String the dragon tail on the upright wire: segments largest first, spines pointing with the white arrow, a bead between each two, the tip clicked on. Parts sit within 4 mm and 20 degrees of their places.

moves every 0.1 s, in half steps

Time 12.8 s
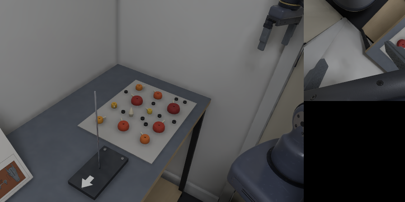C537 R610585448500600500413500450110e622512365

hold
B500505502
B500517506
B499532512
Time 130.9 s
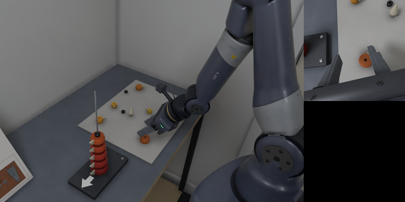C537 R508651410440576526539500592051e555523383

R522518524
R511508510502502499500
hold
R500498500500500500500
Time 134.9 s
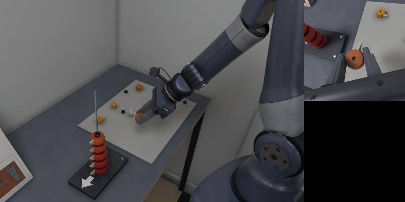C537 R501636407434575498497500600033e565518377

R480448475499446498500
R477446474500444500500
R477446474500442500500
R476448473500442500500
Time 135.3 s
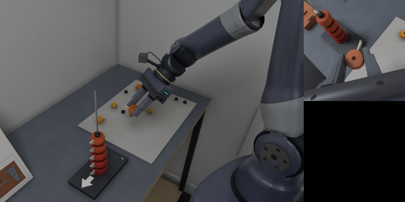C537 R496624402441576471456500590033e567517375

R474448474500442500500
R471446473500442500500
R471446473500444500500
R473446472498442501500
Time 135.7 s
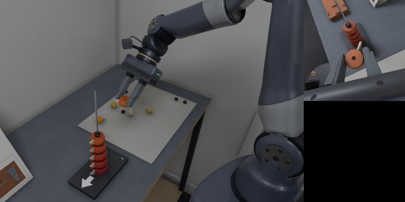C537 R489613396459576449422500562033e563518376

R474448474497442499500
R472448475499444498500
R472446475500444500500
R474446474498442501500
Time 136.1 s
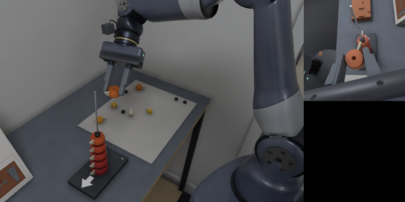C537 R483601390485576437403500523033e554522378

R474444474498446501500
R471442473498452501500
R472446475498462501500
R478456481500480500500
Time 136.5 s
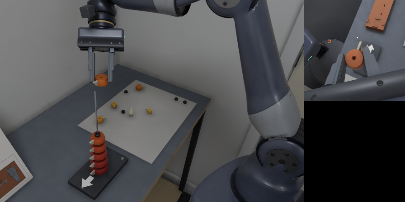C537 R476590385506576435400500490033e544527378

R485470488
R496486493
hold
hold
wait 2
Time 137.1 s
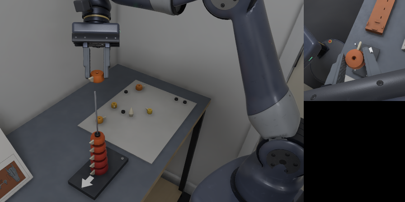C537 R475587384507576435401500490033e542528378

hold
R503498501
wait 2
R504500483
R502500466
R503500460
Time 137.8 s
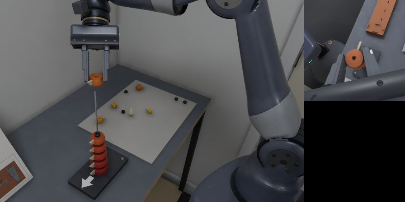C537 R474587379507576435401500490033e543527376

R502504466
R502506477
R502506489
R502508496
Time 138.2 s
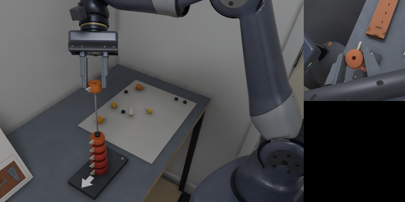C537 R474589375507576435401500490033e544526374

R502512499
R503520501
R503530501
R503548501
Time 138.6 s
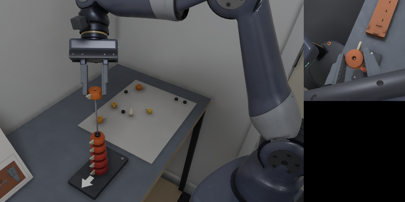C537 R474595375507576435401500490033e543526374

R503566501
R503582501
R503590501
R503588501500500500500
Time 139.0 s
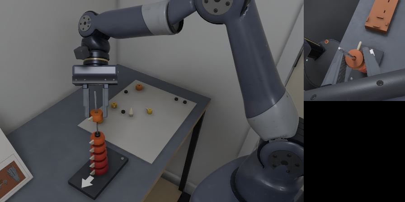C537 R474613375507576435401500490033e538530376

R501574502
R503554501
R503534501
R503516501
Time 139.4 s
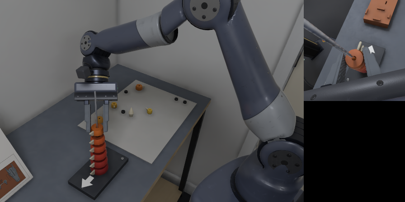C537 R474624375507576435401500490033e534534379

hold
hold
R502498499500500500515
hold
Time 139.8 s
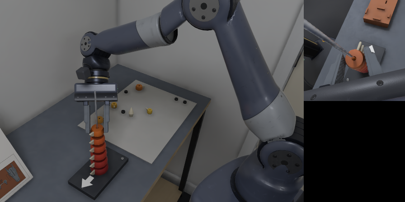C537 R474624375507576435401500490041e534534379

hold
hold
R502498503
R502494518
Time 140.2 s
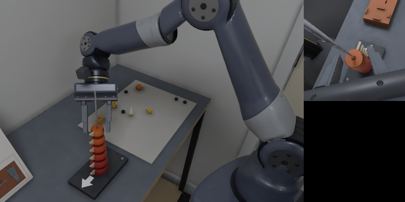C537 R474624376507576435401500490048e533535379

R500490538501498502500
R501492561504490502500
R504500578508478502500
R509512577514464503500
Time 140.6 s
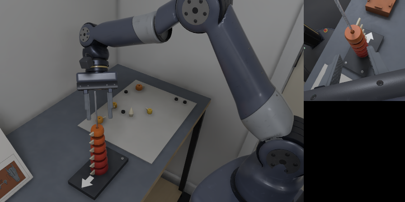C537 R474624387511578438402500481048e532538384

R514522571518454505500
R517530568519450507500
R518534569516448506500
R520536573511444507500
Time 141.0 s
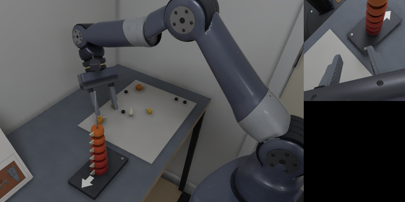C537 R478631405529586458418500443048e527545388

R520536573506444506500
R520536573501446502500
R520538573499446498500
R518538574497444492500
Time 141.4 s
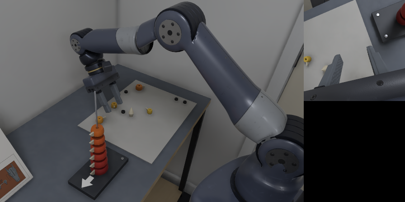C537 R482639422543586474449500414048e522554393

R516534570495446489500
R515534569496448486500
R517534568497450483500
R517536568498454482500
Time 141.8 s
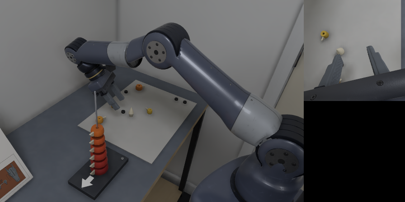C537 R485647437560580491485500401048e516568397

R514536567499462484500
R511530555501478490500
R510522539
R508512521502498499500
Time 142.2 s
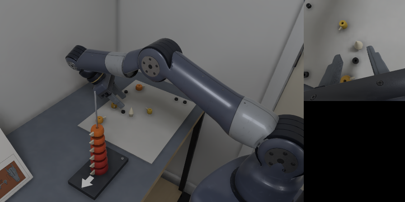C537 R488653448566575499499500400048e514580401

hold
hold
hold
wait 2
R504512502500504500484
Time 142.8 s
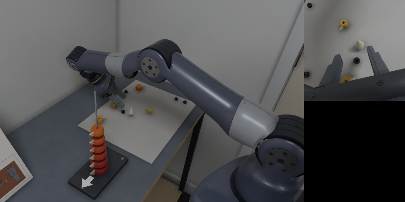C537 R488654448566575500499500400048e514581401

R506528506500508500500
R509540506500508500500
R508544505500508500500
R507540503
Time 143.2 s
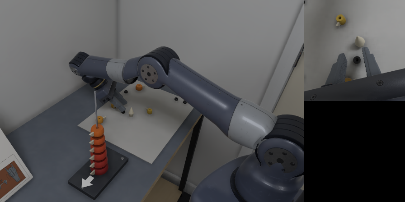C537 R489662449566575496493500400032e514589404

R504530502
R502512499
hold
hold
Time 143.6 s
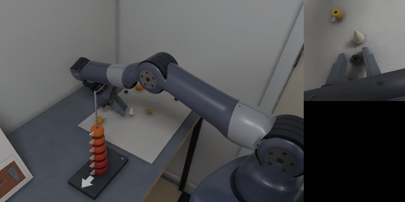C537 R489666449566575495493500400032e514592404

R503498501
R503498501499500503468
hold
R502498499500500500500
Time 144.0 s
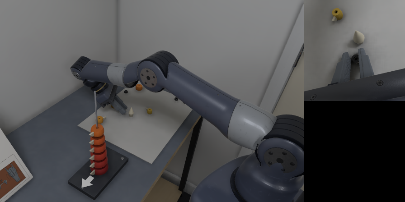C537 R489666449565576495493500400015e514591404

hold
hold
hold
R503496501
R503478501
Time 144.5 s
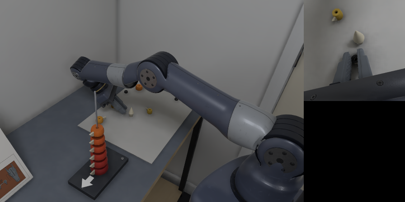C537 R489665449566575495493500400014e514591404

R503454498
R501428490500504504500
R500410481500510507500
R499408465503524519500
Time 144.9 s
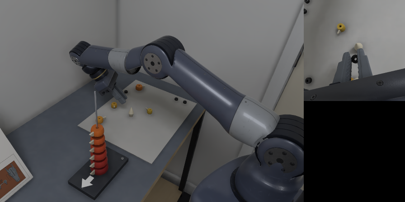C537 R488649446562578492487500401014e516579403

R498418452507538529500
R494424442510546534500
R493430436510548534500
R490430428511550529500
